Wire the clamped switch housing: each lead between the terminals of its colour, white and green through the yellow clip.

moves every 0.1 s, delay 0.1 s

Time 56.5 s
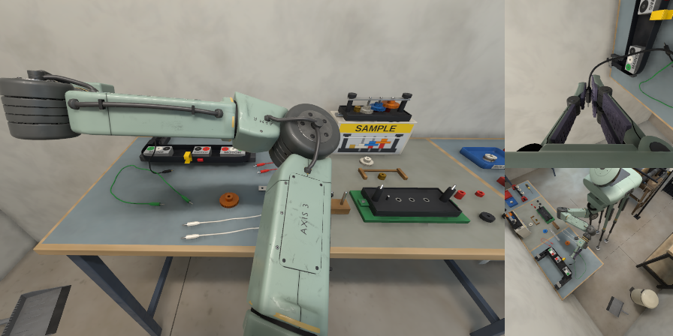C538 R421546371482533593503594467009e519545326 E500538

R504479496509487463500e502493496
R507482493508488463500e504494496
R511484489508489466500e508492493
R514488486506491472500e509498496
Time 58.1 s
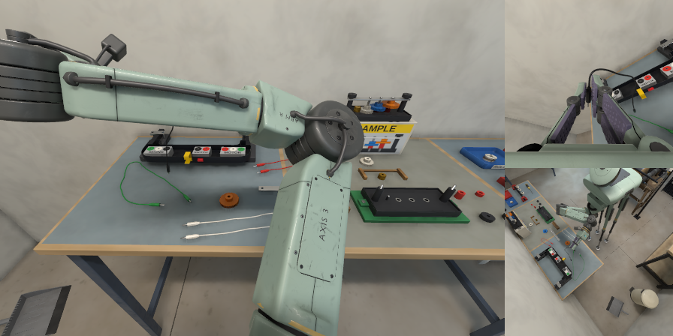C538 R430534361481531593577564494009e526542323 E500538

hold
hold
hold
hold
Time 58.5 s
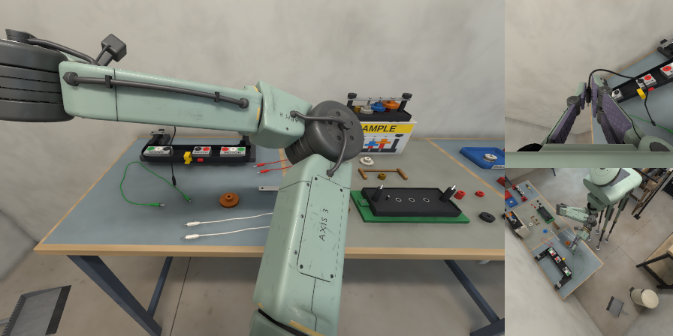C538 R430534361481531593577564494009e526542323 E500538

hold
hold
hold
hold
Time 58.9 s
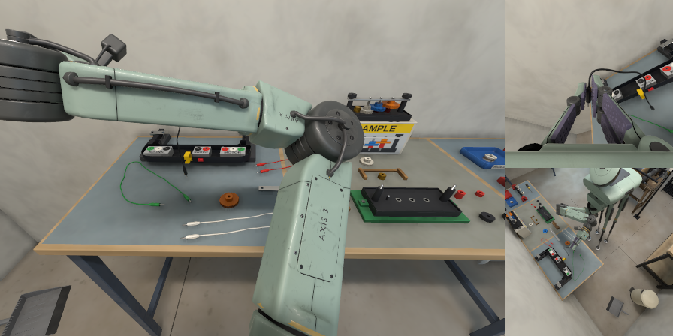C538 R430534361481531593577564494009e526542323 E500538

hold
hold
hold
hold
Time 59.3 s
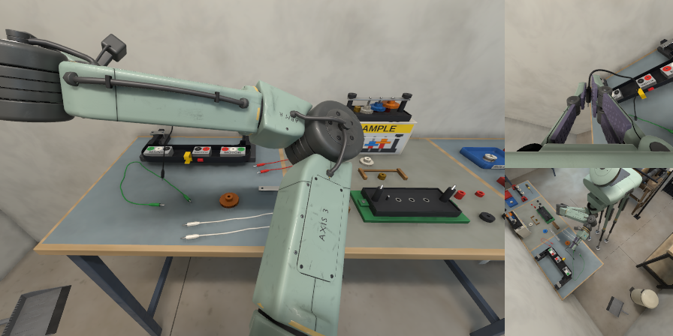C538 R430534361481531593577564494009e526542323 E500538

hold
hold
hold
hold
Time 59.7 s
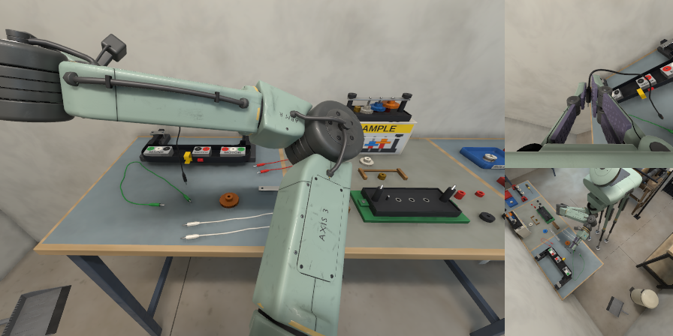C538 R430534361481531593577564494009e526542323 E500538

hold
hold
hold
hold
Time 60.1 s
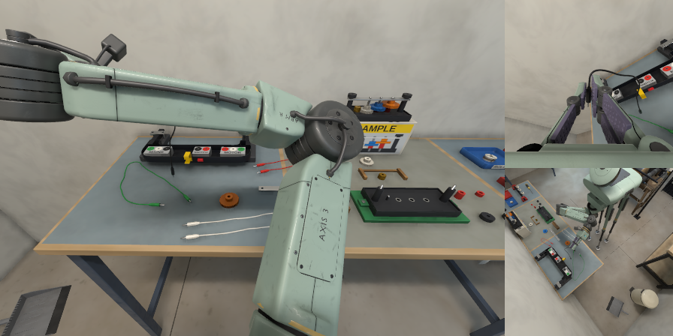C538 R430534361481531593577564494009e526542323 E500538

hold
hold
hold
hold
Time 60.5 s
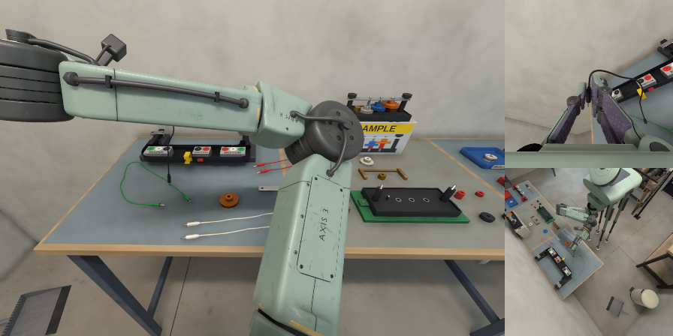C538 R430534361481531593577564494009e526542323 E500538

hold
R499506503501501500500
R499514508503502499500
R499526514505503499500
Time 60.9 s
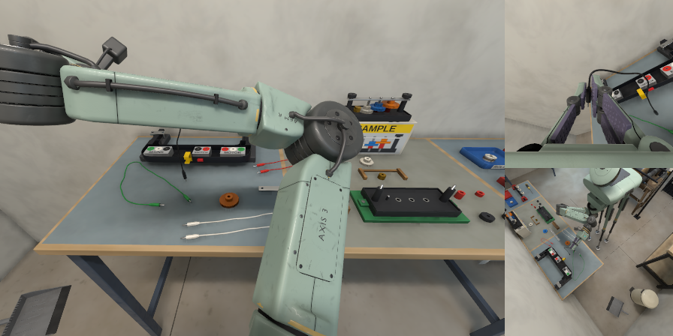C538 R430536362482530594577564494009e526543323 E500538

R499535520507504500500
R498545525509505498500
R497552529510506494500
R496555530510505488500
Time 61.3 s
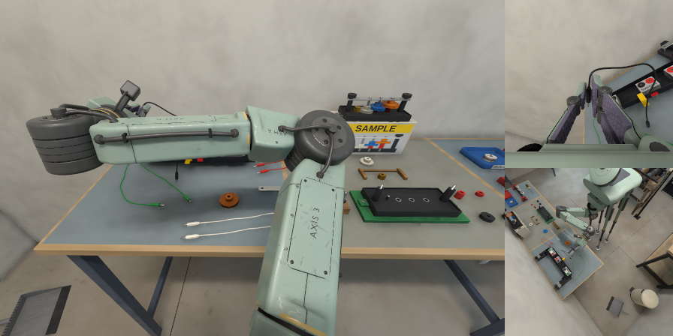C538 R429552371489520597578562496009e525547325 E500538

R497556530510504482500e481503506
R497551530509503477500e479503506
R496546530508502473500e480515510
R494537529504501473500e482515509
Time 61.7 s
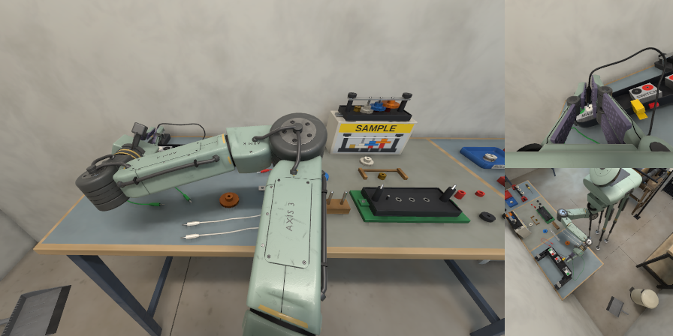C538 R427574385498507600592539499009e518550329 E500538

R494526527501501477500
R494513524499500481500
R493506521498499485500e492502502
R494502516498500489500e496506503
